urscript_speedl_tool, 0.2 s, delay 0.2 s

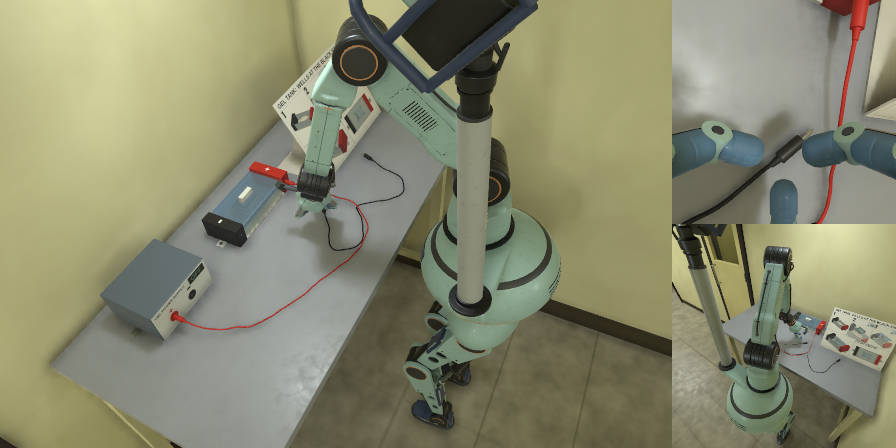R -159 1018 1010, -14 84 53, 72 -28 64, 27, tips 0 -22 132, 18 10 132, -19 11 133. Base. Camera 1078, -7 74 67, 100 9 0

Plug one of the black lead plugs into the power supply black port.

speedl(in_tool([0.000, 0.002, 0.001, 0.00, 0.00, 0.00]), a=5)
rq_move(207)
set_thumb([0.000, 0.000, 0.000])
set_index([0.000, 0.000, 0.000])
set_middle([0.000, 0.000, 0.000])
set_base([0.000, 0.000, 0.00])
